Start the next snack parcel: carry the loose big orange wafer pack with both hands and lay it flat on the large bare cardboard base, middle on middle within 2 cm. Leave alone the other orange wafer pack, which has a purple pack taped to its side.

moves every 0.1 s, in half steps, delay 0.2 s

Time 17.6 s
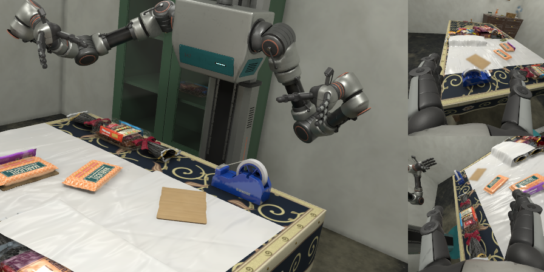C519 R393577633569540440428534440126t500425645i523574647m500574647r477574647e386593733 L584584584425524438436496577126t500576645i523426647m500426647r477426647e622628680

hold
R506506494500502502500 L490504497502498498500
R513514485500506504500 L471508492504498496500
R522522472500512506500 L449512486506496494500
R531530461501516510500 L430518482507494493500
R539534457501520512500 L418522478507492491500
R542536452501522514500 L410522475509492489500
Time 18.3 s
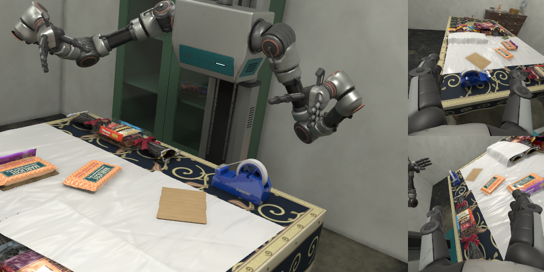C519 R396580628563543435423531445126t500425645i523574647m500574647r477574647e387595733 L576587581428528437434496575126t500576645i523426647m500426647r477426647e622628678

R542536450501522514500 L405522471511492489500e492504428
R542538450503520512500 L405522469511492489500e481504417
R542538450503520512500 L405520469511492487500e474504406
R542536450501522514500 L405520471511490487500e464502401
R540534453501522514500 L405520469511490487500e450502402
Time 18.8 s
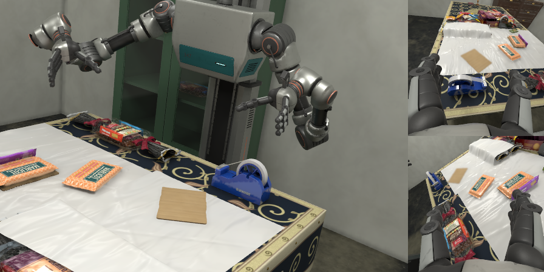C519 R408591615544551426410522462126t500425645i523574647m500574647r477574647e390599732 L551593573436541435428496569126t500576645i523426647m500426647r477426647e620629662

R540534453501520512500 L405518469511492487500e436500403
R540534453501520512500 L405520469511492489500e425498410
R539534455501520512500 L405520469511492489500e415498419
R537532457501518512500 L403520470511492487500e406496429
R537532459501518512500 L403522470511492487500e403492440
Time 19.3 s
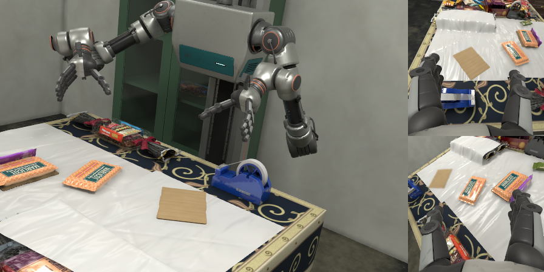C519 R419601602522556420402511480126t500425645i523574647m500574647r477574647e393602724 L525599565447554435422498562126t500576645i523426647m500426647r477426647e605630636

R535534459501518512500 L403522472511492489500e421480436
R535534459503518512500 L402522474511492489500e444460424
R535534459503518510500 L404524474511492489500e453446419
R533534461501516510500 L406526473511492489500e450442424
R531534463501516510500 L404528476509492489500e442440430
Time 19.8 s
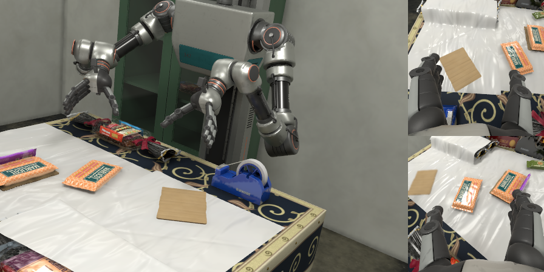C519 R428610590502558419400500497126t500425645i523574647m500574647r477574647e401606712 L499605556459566437417501555126t500576645i523426647m500426647r477426647e583625617

R529534466501514510500 L404528476509492489500e437436437
R530532468501514510500 L404530478511492489500e429434445
R528532470501514508500 L404530480511494489500e424432454
R528530470503512508500e509478459 L404532482511494491500e419432464
R528530472503512508500e472428448 L404536484511492491500e414430473
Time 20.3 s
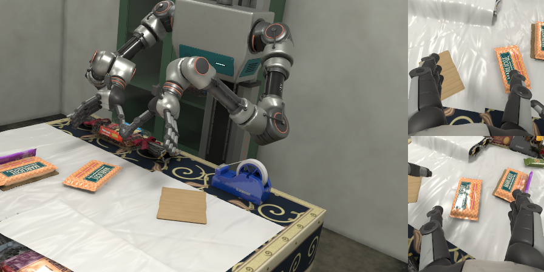C519 R436619580485558420401491512126t500425645i523574647m500574647r477574647e412610701 L473614549471575441413505548126t500576645i523426647m500426647r477426647e567608598

R520528474500512506500e463408445 L404538484509492491500e408428483
R516526479500510506500e480418447 L405538486509494491500e401426496
R515522483502506504500e494438456 L413536489509494491500e400430506
R511516487502506502500e503456466 L423532494509494493500e405436518
R507510491502504502500e506472475 L440526497507496493500e420446522
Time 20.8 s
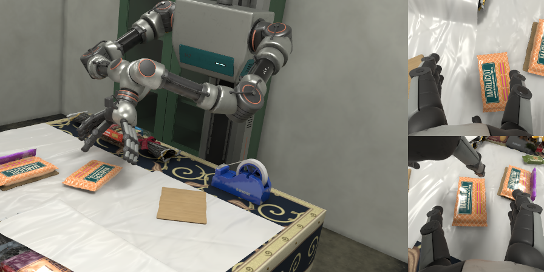C519 R442627573473557422404484522126t500425645i523574647m500574647r477574647e409594688 L448624544483583446410509543126t500576645i523426647m500426647r477426647e542588592

R506506494e505486486 L456520498504498496500e438456523
R504502498500500500500e504494494 L474512498e461474513
L488504499502500500500
hold
hold
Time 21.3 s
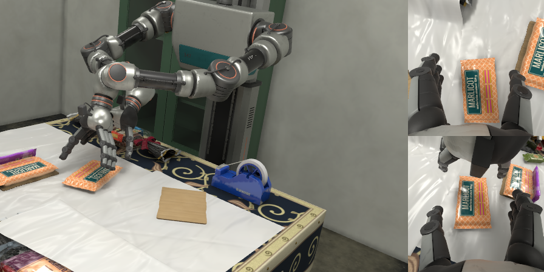C519 R444629571470557423405483524126t500425645i523574647m500574647r477574647e410587682 L436630543489586449409512540126t500576645i523426647m500426647r477426647e522575597

R500504498 L500502500t500499500i500501500m500501500r500501500
R498520494t500506500i500494500m500494500r500494500e505496492 L500520494t500494500i500506500m500506500r500506500
R497540488t500511500i500489500m500489500r500489500e509492487 L497540488t500488500i500512500m500512500r500512500e489498509
R497554488t500507502i500497501m500497501r500497501e513490483 L495554488t500494502i500503501m500503501r500503501e483494513
R497558490t500499499i500501499m500501499r500501499e515488481 L497556490t500501500i500500499m500500499r500500499e481500516
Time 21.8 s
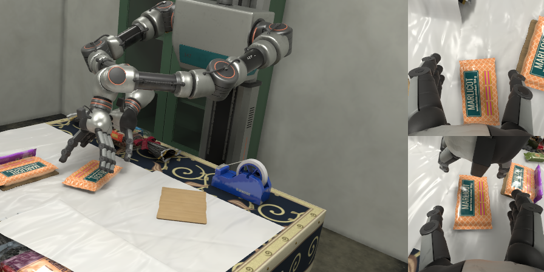C519 R443632570470557424405483524125t500428645i523570647m500570647r477570647e411587682 L435633542489586450409512540124t500572645i523430647m500430647r477430647e521575598

R500546494t500501499i500497499m500497499r500497499e513488483 L500546496t500499499i500503499m500503499r500503499e485506513
R500530500i500497499m500497499r500497499e509492489 L500530500i500503499m500503499r500503499e491506511
R500514500t500503500i500496500m500496500r500496500 L500516498i500504500m500504500r500504500e496502506
Rt500503500 Lt500497500i500501500m500501500r500501500
Rt500511502i500494501m500494501r500494501 Lt500490502i500506501m500506501r500506501
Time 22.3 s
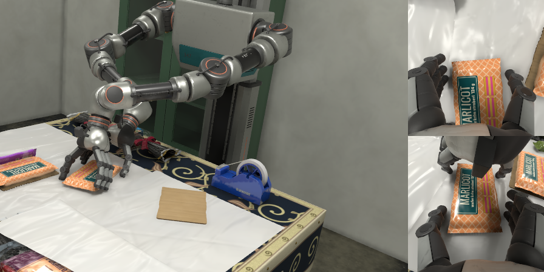C519 R443644568471557423404483524114t500433645i523564647m500564647r477564647e414584678 L435644540488586450409511540113t500567645i523436646m500436646r477436646e516575601

Rt500521503i500489502m500489502r500489502 Lt500481504i500511502m500511502r500511502
Ri500489502m500489502r500489502 Lt500482503
Rt500509501i500496500m500496500r500496500 Lt500492501i500504500m500504500r500504500
Rt500501499 L504506498
Lm500501500
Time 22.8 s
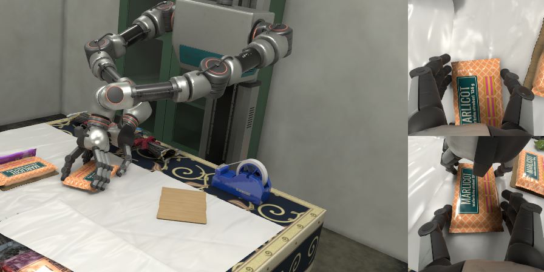C519 R444644568471557423404484524092t500445647i523554648m500554648r477557648e414584678 L434644541487586450409510541095t500557647i523446648m500445648r477445648e516575601

R498504500t500503500i500499500m500499500r500495500 Lt500494500i500502500m500504500r500503500
Rt500505500i500497500m500497500r500494500 Lt500493500i500504500m500505500r500504500
Ri500496500m500496500r500494500 Lt500492500r500505500
Rt500506500r500494500 Lt500492500i500504500m500505500r500505500
Rt500507500i500497500m500497500r500494500 Lt500491500m500506500r500505500
R498502500i500497500m500497500r500493500 Li500503500r500505500
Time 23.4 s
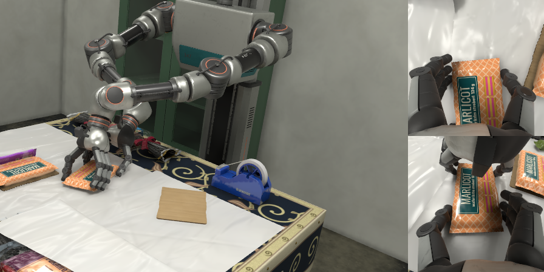C519 R443644568471557423404484524090t500445646i523553648m500553648r477555647e414584678 L434644540488586450409511540093t500557646i523449647m500446647r477447647e516575601

R498494500t500507500m500496500 L502496500t500491500m500506500r500505500
R498484500t500508499i500497499r500492500 L502484500t500490500i500503500m500507500r500506500
R502464500 L504464500
R506450502500500502500t500509500i500498499m500496499r500492500 L508450499500498500500
R512442501500498502500i500499500 L518442499500496500500
R518442501502496500500t500510500i500498500r500491500 L526442498500494500500
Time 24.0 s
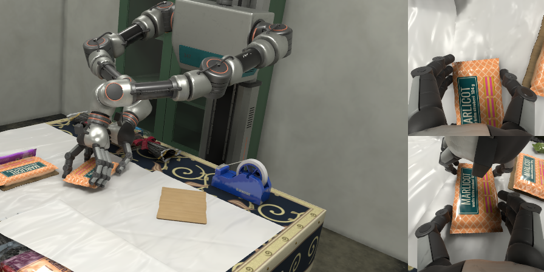C519 R443640568471557423404483524087t500446645i523548647m500550647r477553647e413582678 L435641540489586450409511540090t500555645i523453647m500448647r477448647e518574599

R522456502502496500500t500509500r500492500 L528456498
R520472500500496500500t500508500i500499500m500498500r500493500 L526470498500496500500
R512486501t500506500i500501500m500499500r500494500 L516486499
Rt500505500i500502500r500495500 L506496500
Rt500503500m500500501
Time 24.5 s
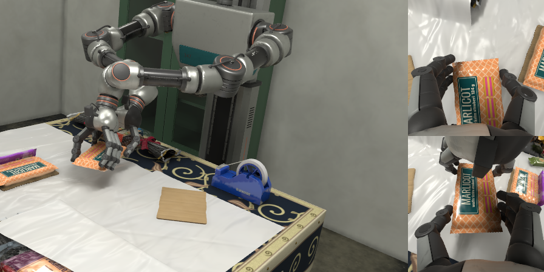C519 R448628569474558423404482520085t500447645i523546647m500549646r477553647e411576676 L441628540490586449407511536089t500555645i523453647m500448647r477449647e527570592

Ri500502500r500496500
R500500500t500502500i500502500m500501500 B500501501
Rt500503501 B500507511
Rt500505501m500498500 B500518528
Rt500507501i500499500r500495500 B501530545
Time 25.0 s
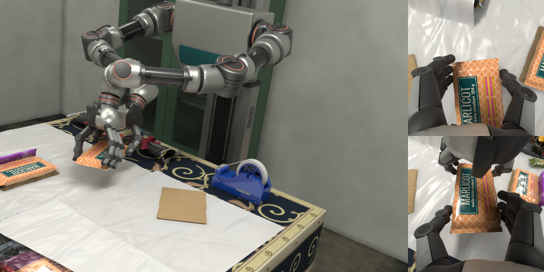C519 R449627569474557422403483520087t500445645i523548647m500550647r477553647e411576676 L442627540491586449407511536089t500555645i523453647m500448647r477449647e528570592

Rm500497500 B502536554
Rt500508500i500498500 B503536554
B504529545
B503518529
Rt500506500m500498500
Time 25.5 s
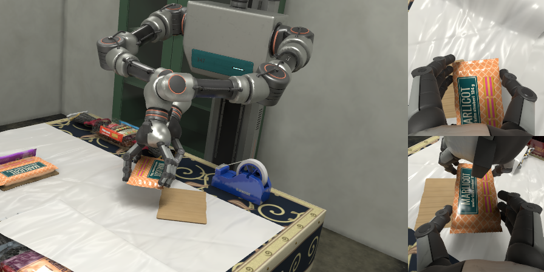C519 R488627548487558419402482504086t500446645i523548647m500549647r477553647e432576648 L486628519499586449403511520089t500555645i523453647m500448647r477448647e561570584

Ri500501500
Rt500505501m500499500
hold
Rt500504501
hold
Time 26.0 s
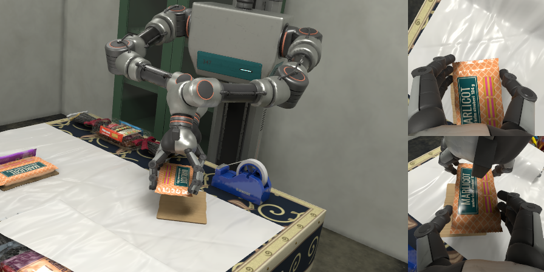C519 R499627543491557419402483499086t500446645i523547647m500549647r477553646e439576640 L498627514502586448402511516089t500555645i523453647m500448647r477448647e571570583

R498500500500502500500t500505500
Rt500506500
hold
hold
R508498503500496500500 L514498503500496500500
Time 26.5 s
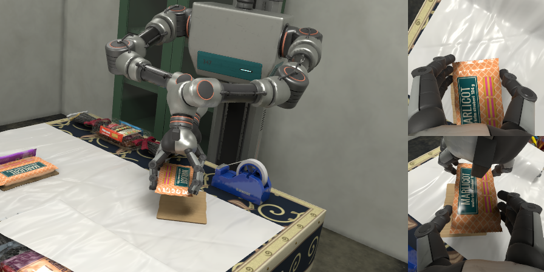C519 R499627543491557419402483499086t500445645i523548647m500549647r477553646e440576640 L498627514502586448402511516089t500555645i523453647m500448647r477448647e571570583

R517500507500490500500 L527500506500490500500
R521518508500488500500 L535518507500486500500
R519540507500486500500 L535540507500486500500
R512552505500488500500 L526552504500488500500
R506556504500494500500 L514556503502492500500
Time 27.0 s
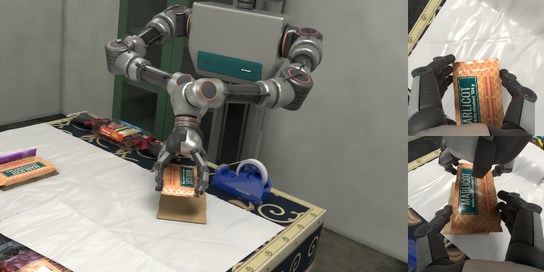C519 R502628544496557418402483493086t500446645i523548647m500549647r477553646e439576641 L503629515505586448401511509089t500555645i523453647m500448647r477448647e575571582

R502548502 L506546502
R500536502 L502534502
R500522502500500500500 L500522502
R500514500 L500514500
hold
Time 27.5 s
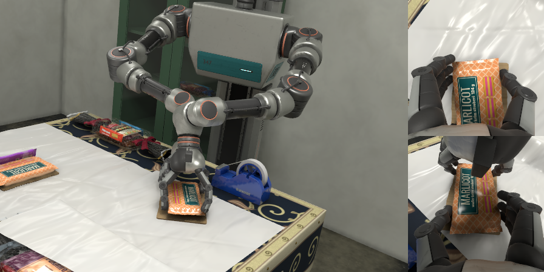C519 R504641545501557418402483487086t500445645i523548647m500549647r477553646e441583642 L507642516508586449401511503089t500555645i523453647m500448647r477448647e576577583

hold
hold
Rt500504501r500497501 Lt500494501m500504500r500503500
R500500500502500500500t500501500m500499500r500499500 Lt500498500m500501500r500501500
Rt500499500m500501500r500501500 Lt500501500i500499500m500499500r500499500
R500500500500500500500t500499500i500502500m500502500r500501500 Lt500501500i500498500m500499500r500499500
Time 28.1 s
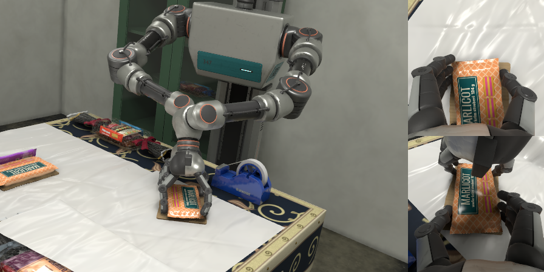C519 R505643545501557418402483487086t500445645i523548647m500549647r477553647e441584643 L507643516508586449401511503089t500555645i523453647m500448647r477448647e575578584

R500490502t500498500i500503500m500503500r500502500 L500490500t500502500i500497500m500498500r500498500
R500476502t500498500i500504500m500503500r500502500 L500476502t500502500i500497500m500497500r500498500
R500456502t500495500i500508500m500506500r500505500 L500454502t500505500i500492500m500494500r500494500
R502438506500502500500t500490500i500513500m500511500r500510500 L500438504498502500500t500510500i500486500m500489500r500489500
R503424514498504500500t500488500i500513500m500516500r500510500 L499426510500504500500t500512500i500482499m500487500r500486500
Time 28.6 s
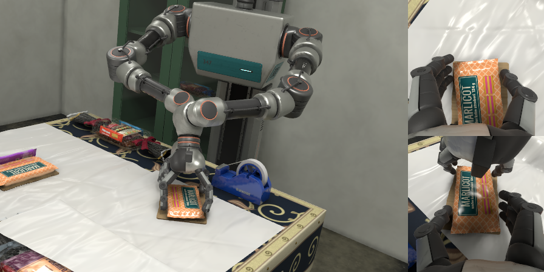C519 R505640545501558418402483486092t500443645i523551647m500552647r477555647e441583642 L507640516508586449401511503095t500557645i523451648m500445647r477446647e576577583

R506420522500506500500t500484500i500517500m500514501r500510501 L501420514500506500500t500512501i500486500m500489501r500488501
R508420529500508500500i500510500 L502418520500508500500i500491500
R511426537500512500500i500508500m500507500r500507500 L502426526502510500500i500492500m500494500r500494500
R511444535500510500500m500504499r500505499 L500446524502510500500t500504499i500495499r500497499
R508464527500508500500i500502500 L499466518500508498500e512494497
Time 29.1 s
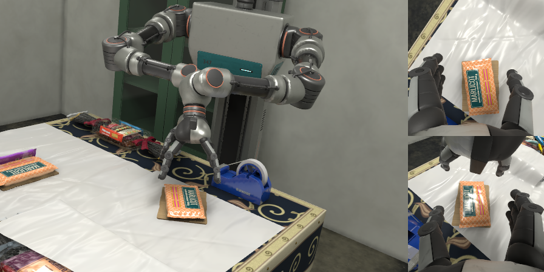C519 R506619551497557418402483492126t500425645i523571647m500571648r477570647e436573641 L507619520505585448401511508125t500572646i523430647m500429647r477429648e582568579

R503484514 L499484508
R502496504r500501500
hold
hold
Rt500501500 L500500502
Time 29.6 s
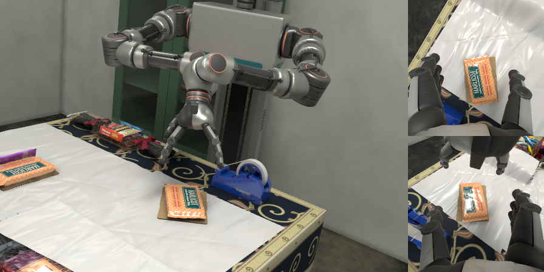C519 R507612556493557418402483497126t500424645i523574647m500574647r477574646e436570640 L507612523503586448402512513126t500575645i523426647m500426647r477426647e585566578

hold
hold
hold
hold
hold
hold
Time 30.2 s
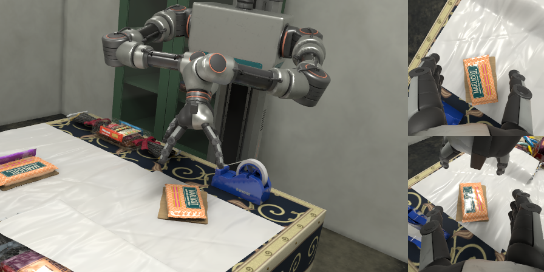C519 R507612556493557418402483497126t500425645i523574647m500574647r477574647e436570640 L507612523503586448402512513126t500575645i523426646m500426647r477426647e585566578

hold
hold
hold
hold
hold
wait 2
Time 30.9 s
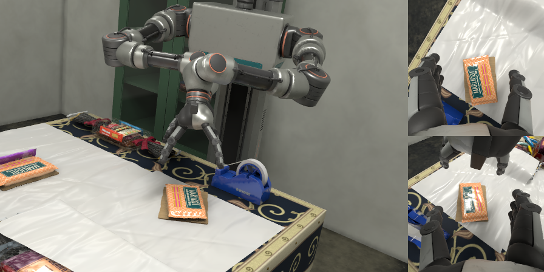C519 R507612556493557418402483497126t500425645i523574647m500574647r477574647e436570640 L507612523503586448402512513126t500575645i523426646m500426647r477426647e585566578

hold
hold
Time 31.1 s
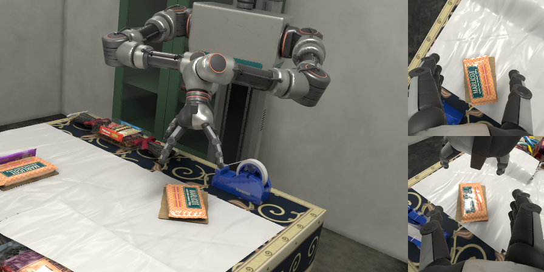C519 R507612556493557418402483497126t500425645i523574647m500574647r477574647e436570640 L507612523503586448402512513126t500575645i523426646m500426647r477426647e585566578

hold
hold
hold
hold
hold
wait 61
done
